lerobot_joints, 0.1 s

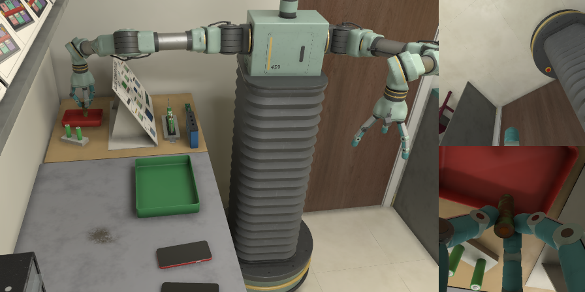R joints 103 74 101 63 51 84 -58, -52 -790 97, -1 -1 -100, 18 98 -1, 10, tips 0 -22 148, 7 5 146, -7 5 146. L joints 98 36 -86 91 -126 122 -77, 534 198 258, 0 0 -100, 0 -100 0, 142, tips 0 82 147, 71 -41 147, -71 -41 147. Torso joints 483. Base. Camera 1563 -412 929, -83 10 -54, 9 100 3
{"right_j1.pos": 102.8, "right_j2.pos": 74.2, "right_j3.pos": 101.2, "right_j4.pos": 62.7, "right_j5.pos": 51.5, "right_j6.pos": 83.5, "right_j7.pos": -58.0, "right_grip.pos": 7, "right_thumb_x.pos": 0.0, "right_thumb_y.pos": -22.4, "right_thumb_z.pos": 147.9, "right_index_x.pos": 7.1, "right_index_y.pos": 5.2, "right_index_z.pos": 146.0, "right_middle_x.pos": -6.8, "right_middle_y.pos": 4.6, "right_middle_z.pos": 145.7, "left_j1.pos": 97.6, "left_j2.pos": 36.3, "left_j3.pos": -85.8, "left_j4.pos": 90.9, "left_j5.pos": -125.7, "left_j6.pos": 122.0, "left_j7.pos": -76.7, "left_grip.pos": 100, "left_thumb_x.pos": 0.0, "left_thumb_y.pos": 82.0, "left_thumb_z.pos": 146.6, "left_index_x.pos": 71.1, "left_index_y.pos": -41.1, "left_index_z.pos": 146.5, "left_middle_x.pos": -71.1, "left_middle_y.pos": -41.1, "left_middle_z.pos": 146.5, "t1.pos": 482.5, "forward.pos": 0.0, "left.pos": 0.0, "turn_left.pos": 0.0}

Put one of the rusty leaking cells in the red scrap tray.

{"right_j1.pos": 101.0, "right_j2.pos": 74.6, "right_j3.pos": 107.8, "right_j4.pos": 62.2, "right_j5.pos": 51.1, "right_j6.pos": 76.5, "right_j7.pos": -53.9, "right_grip.pos": 0, "right_thumb_x.pos": 0.0, "right_thumb_y.pos": -9.6, "right_thumb_z.pos": 142.9, "right_index_x.pos": 3.0, "right_index_y.pos": -0.8, "right_index_z.pos": 142.9, "right_middle_x.pos": -2.4, "right_middle_y.pos": -3.0, "right_middle_z.pos": 141.7, "left_j1.pos": 97.6, "left_j2.pos": 36.3, "left_j3.pos": -85.8, "left_j4.pos": 90.9, "left_j5.pos": -125.7, "left_j6.pos": 122.0, "left_j7.pos": -76.7, "left_grip.pos": 100, "left_thumb_x.pos": 0.0, "left_thumb_y.pos": 82.0, "left_thumb_z.pos": 146.6, "left_index_x.pos": 71.1, "left_index_y.pos": -41.1, "left_index_z.pos": 146.5, "left_middle_x.pos": -71.1, "left_middle_y.pos": -41.1, "left_middle_z.pos": 146.5, "t1.pos": 482.5, "forward.pos": 0.1, "left.pos": -0.2, "turn_left.pos": 0.0}
